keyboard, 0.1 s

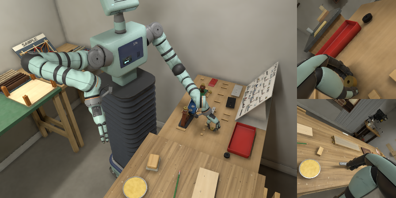R -209 662 614, 1 100 0, 29 0 -96, 81, tips 13 -10 103, 18 89 104, 3 90 105. L 358 1067 984, 0 100 0, -88 0 48, 21, tips 13 -22 104, 20 -55 106, 5 -57 105. Base. Camera 1081, -3 63 77, 100 5 0

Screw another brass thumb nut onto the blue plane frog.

L> x17 thumb 1 -5 -2 index 0 2 -1 middle 0 2 -1
